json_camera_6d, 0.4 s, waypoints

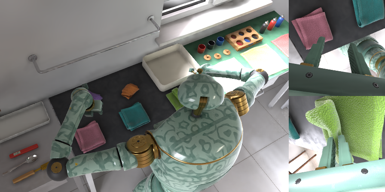R 238 -9 1703, -57 66 49, 67 3 74, 8. L -238 78 1344, 10 33 94, 99 1 -11, 45. Base. Camera 1451, 6 -56 -83
{"right": {"position": [0.238, -0.009, 1.703], "rotation": [-0.477, -0.747, 0.463, 0.671, 0.031, 0.741], "gripper": 0.008}, "left": {"position": [-0.238, 0.078, 1.344], "rotation": [0.043, -0.946, 0.322, 0.994, 0.010, -0.105], "gripper": 0.045}, "base": [0.000, 0.000, 0.000]}

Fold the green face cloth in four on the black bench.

{"right": {"position": [0.249, -0.004, 1.724], "rotation": [-0.476, -0.747, 0.464, 0.588, 0.122, 0.799], "gripper": 0.004}, "left": {"position": [-0.238, 0.078, 1.344], "rotation": [0.043, -0.945, 0.323, 0.994, 0.010, -0.105], "gripper": 0.045}, "base": [0.000, 0.000, 0.000]}
